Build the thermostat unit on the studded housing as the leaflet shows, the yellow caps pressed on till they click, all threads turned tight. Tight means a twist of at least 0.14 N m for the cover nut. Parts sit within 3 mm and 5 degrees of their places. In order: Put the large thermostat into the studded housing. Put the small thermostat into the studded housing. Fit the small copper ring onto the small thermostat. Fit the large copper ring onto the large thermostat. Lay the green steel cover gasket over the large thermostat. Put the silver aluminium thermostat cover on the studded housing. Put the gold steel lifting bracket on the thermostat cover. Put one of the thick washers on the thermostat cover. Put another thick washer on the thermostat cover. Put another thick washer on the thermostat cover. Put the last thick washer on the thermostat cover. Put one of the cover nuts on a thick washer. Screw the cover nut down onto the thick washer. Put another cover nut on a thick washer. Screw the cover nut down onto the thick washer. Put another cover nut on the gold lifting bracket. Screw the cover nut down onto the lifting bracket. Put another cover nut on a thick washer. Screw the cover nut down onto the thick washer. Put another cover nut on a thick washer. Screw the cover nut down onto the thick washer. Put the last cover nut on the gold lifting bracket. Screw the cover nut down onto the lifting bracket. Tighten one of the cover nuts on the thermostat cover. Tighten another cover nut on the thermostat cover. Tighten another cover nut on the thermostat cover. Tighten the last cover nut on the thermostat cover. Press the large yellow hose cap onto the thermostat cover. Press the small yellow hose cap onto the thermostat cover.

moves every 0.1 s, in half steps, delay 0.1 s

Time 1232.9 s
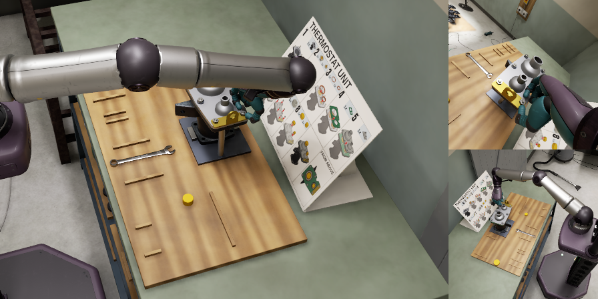C549 R526779523490599496436497577010t517530607i518564608m507544574r490541565l479539559e468709484

R496498499500490500500
hold
hold
hold
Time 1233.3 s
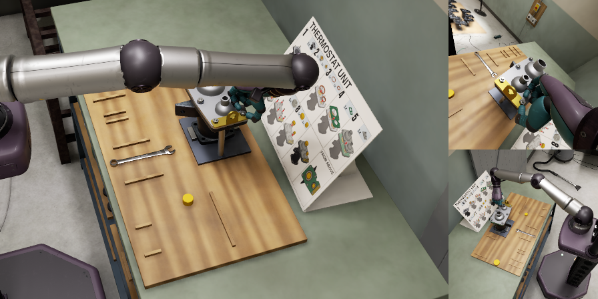C549 R526779522490599495433497574010t517530607i518564608m507544574r490540566l479539559e469710485

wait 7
Rt500501500i500498500
R497500497500502500500t500502499i500497499
R497502497t501505498i501495498m499500498r500501498l500500498
R497502497500504500500t500501500i500500499m499500501r500501500l500499500
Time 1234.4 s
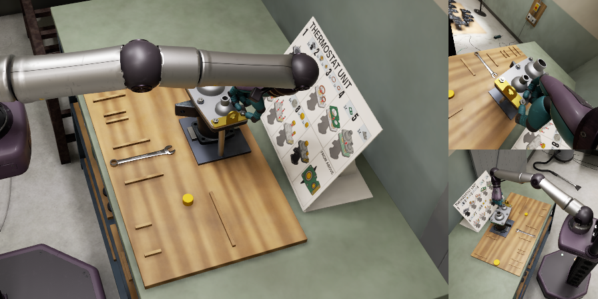C549 R525779522490599495433497574007t517531606i518562608m507544574r490540566l479539559e469710485

Rt500503500i500496500r500500501
Rt500502501i500496501l500500501
R496498499500502500500t500503501
Rt500501500i500499500
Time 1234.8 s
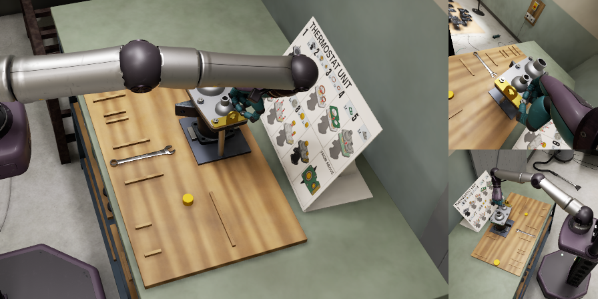C549 R525780522490599495434497575003t517534607i518559608m506544574r490540566l479539559e469710485

Rt501506496i502493496m500500498r500500498l500500499
R499500499500502500500t502514491i503486491m500500497r500500497l501500497
Rt503520487i504481486
R497500497500502500500t503520488i504481487m500500497r500500497
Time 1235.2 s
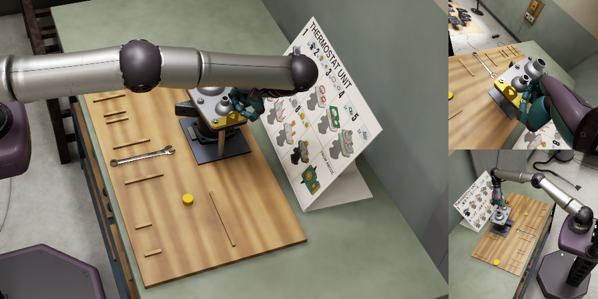C549 R525780522490599495435497576000t517535605i519558608m506544572r490540564l479539558e469710485

R497500497500502500500m500500497r500500497l501500498
Rm500500497l501500498
R497500497500504500500m500500497r500500497l500500498
R497500497500506500500m500500497l500500498
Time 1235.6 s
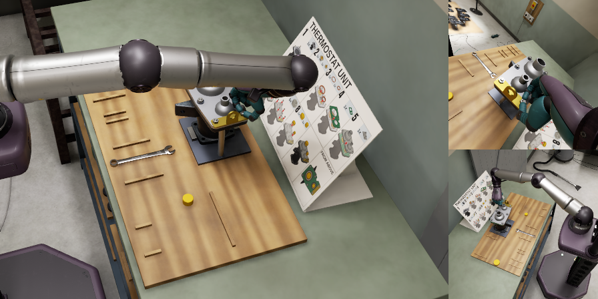C549 R525780522489599495436497577000t518536606i518558608m506544569r490540561l480539555e469710484

R497500497499510501500
R497500497499512501500m500500497r500501497l500501498
R497500497499514501500
R499500499500514500500
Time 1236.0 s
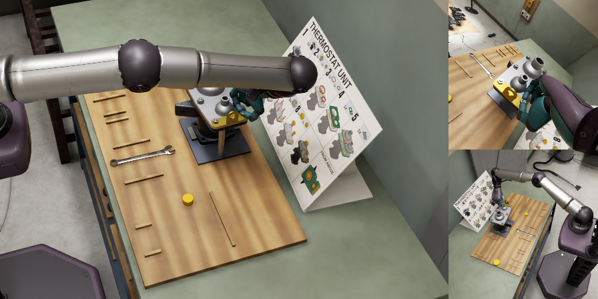C549 R525780522488599495440497580000t517536606i518558608m506544565r490541558l479540552e468708483

R499500499500514500500i505480486m500501498r500501499l500501499
R499502499499512501500
R499502499499514501500
R497502497499514501500r499501499l500501499
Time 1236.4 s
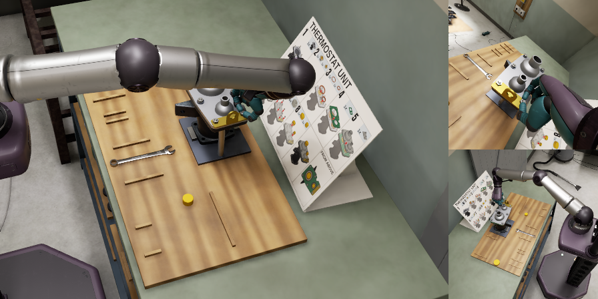C549 R525780522488599495445497584001t517536606i518558608m506545563r490541557l478541552e468707482

R497502497500514500500
R497502497500514500500
R497502497499514501500
R499502499499514501500
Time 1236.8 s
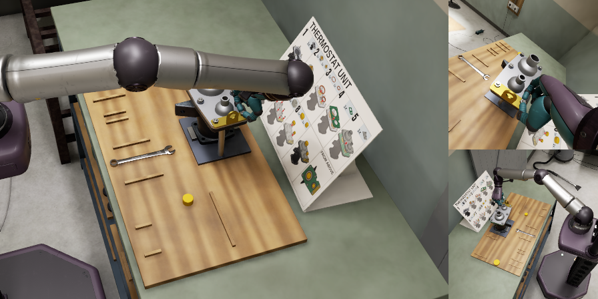C549 R525780522487599496452497588001t517536606i518558608m506545563r490542556l478542551e468704480

R499502499499514501500
R499502499497514500500
R499502499499514501500
R499502499499514501500
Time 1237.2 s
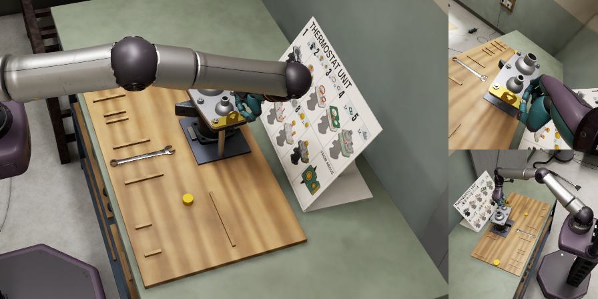C549 R525780522486599496459498591001t517535606i518558608m506545563r490542556l478542551e467702478

R497502497499514501500
R499502499500514500500
R499502499500514500500
R499498499500498500500
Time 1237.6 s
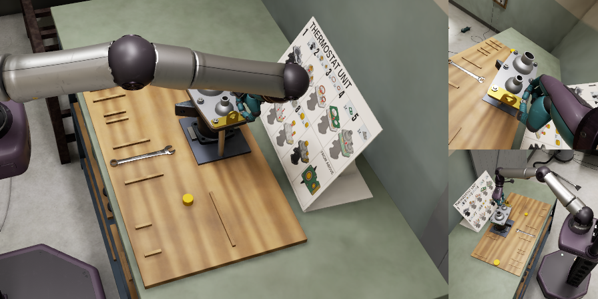C549 R525779522485599497466498594002t516535606i518558608m506545563r490542556l478542551e466700476

hold
hold
hold
hold
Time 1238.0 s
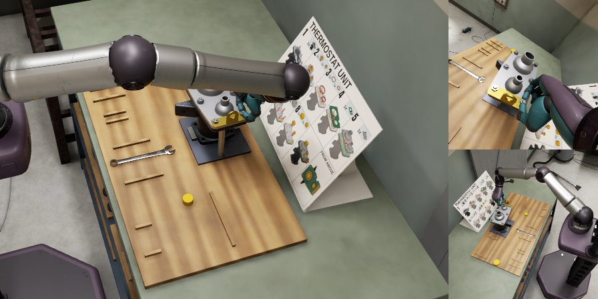C549 R525779522485599496463498593002t517535606i518558608m506545563r490542556l478542551e466701477

R497500497501498499500t502516490i504484489r500501500
R497500497501496499500t500506497i501494497
R497498497501494499500t500499500i500501500r500499500
R497498497501490499500t500496501i500503500r500499500
R499498499503482497500t500494501i499505500
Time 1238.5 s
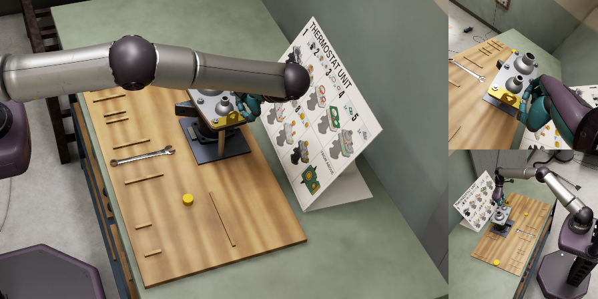C549 R525779522485599497461498592002t517535606i518559609m506545563r490543556l478542551e467701477

R497498500503474497500i499506500m500499505r500499504l500498504
R497500500503472497500t500498499i499504499m500498507l500499503
R497498500503474497500i500501499m500499509r500499507l501498506
R497498500501482499500m500500506
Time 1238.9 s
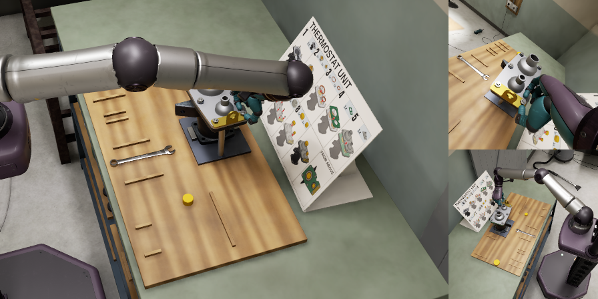C549 R525779522488599496449497586009t517530607i517565608m506543568r490541560l478540554e468705480

Rm500501504r500500504l500500503
Rr500500502l500500502
Rr500500502l500500502
Rm500500501
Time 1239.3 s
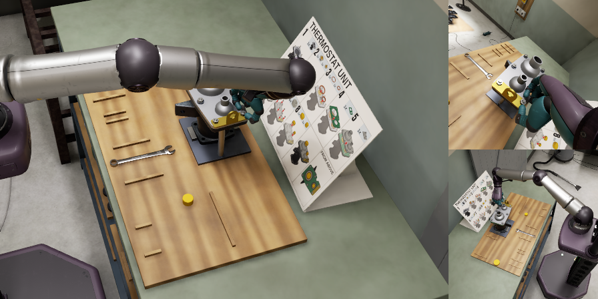C549 R525779522488599496444497583009t517530606i518565608m506544573r490540566l478539559e468706481

hold
R499500499500506500500i500499500
R500500500499516501500
R500500500497520500500t500501500
Rt501505498i501495498m500500498r500500498l501500499
